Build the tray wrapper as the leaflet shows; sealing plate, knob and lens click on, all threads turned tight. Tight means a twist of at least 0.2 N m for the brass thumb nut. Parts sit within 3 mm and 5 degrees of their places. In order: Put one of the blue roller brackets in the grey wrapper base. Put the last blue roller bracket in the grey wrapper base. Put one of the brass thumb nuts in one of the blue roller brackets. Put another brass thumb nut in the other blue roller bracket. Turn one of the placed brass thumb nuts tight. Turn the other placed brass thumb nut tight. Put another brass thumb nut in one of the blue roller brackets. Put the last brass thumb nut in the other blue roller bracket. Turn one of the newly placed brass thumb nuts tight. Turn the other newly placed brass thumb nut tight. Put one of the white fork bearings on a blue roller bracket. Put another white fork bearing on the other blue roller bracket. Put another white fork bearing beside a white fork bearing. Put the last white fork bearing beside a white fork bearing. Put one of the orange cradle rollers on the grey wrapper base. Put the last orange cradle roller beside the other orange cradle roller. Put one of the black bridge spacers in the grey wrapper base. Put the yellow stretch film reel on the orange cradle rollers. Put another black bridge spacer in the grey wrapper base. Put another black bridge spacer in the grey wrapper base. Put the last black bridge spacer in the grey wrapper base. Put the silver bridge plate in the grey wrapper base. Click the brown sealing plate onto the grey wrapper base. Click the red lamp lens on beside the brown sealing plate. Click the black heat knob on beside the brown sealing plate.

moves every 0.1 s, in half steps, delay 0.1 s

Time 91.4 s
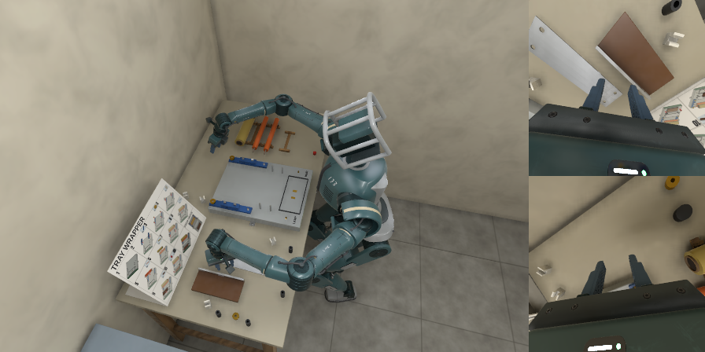C551 R421806542467594510550508586042e509756564 L446806384500600500404500473042e515752352

hold
hold
hold
R498500509500498502500 L501500496500496500500
R494498522503496504500 L504500489500492500500
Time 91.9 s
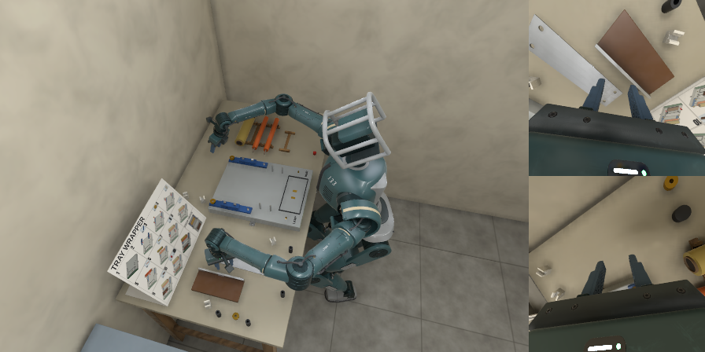C551 R421806542467594510550509586042e509757565 L446806384500600500404500472042e515752352

R490500541505494507500 L506500476500486500500
R483504560506492511500 L508500466500478500500
R477514580509490515500 L512504455500470500500
R475522591512488518500 L513510451500466500500
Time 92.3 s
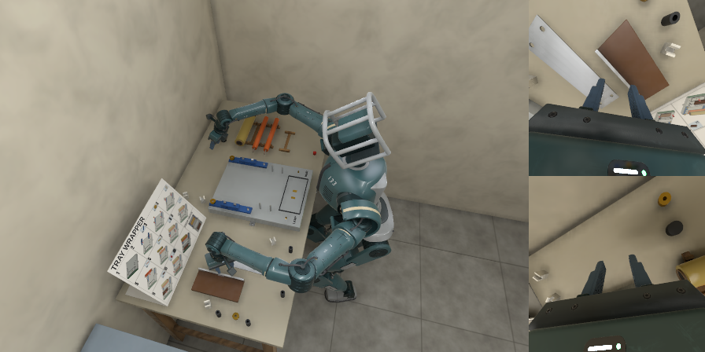C551 R418807553461591511545508589042e512758569 L448806378500600500408500460042e518752349

R474530595512486518500 L512516449500464500500
R473532593512486518500 L512518449500464500500
R473532593514486518500 L513520451500464500500
R475530589514488518500 L513520451500464500500
